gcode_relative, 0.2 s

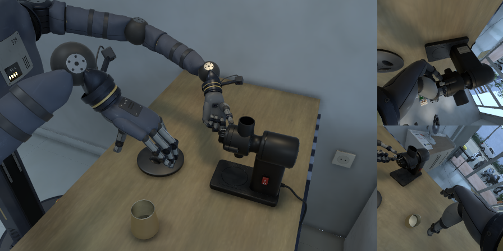R 570 -252 286, 0 0 -100, 100 0 0, 96, tips 15 -12 123, 21 106 124, 4 106 125, -13 107 122, -28 104 102. L 739 16 166, 39 -90 17, 4 21 98, 10, tips 16 -29 124, 15 -65 125, 6 -44 74, -10 -40 66, -21 -39 60. Base. Camera 730 -697 717, -12 78 -61, 99 16 1

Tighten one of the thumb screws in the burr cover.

T2 G91 G1 X-2.8 Y-0.4 Z0.0 A3.6 B-0.9 C0.7 S9.2
